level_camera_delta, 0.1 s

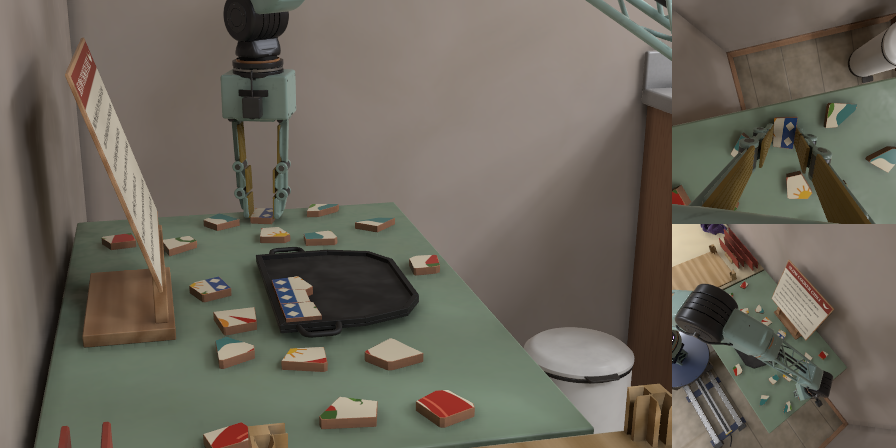R -139 508 1733, 0 100 0, 99 0 -16, 42. Base. Camera 539, 0 30 95, 100 1 0

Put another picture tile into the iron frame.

R500494500500500500495 B500500500
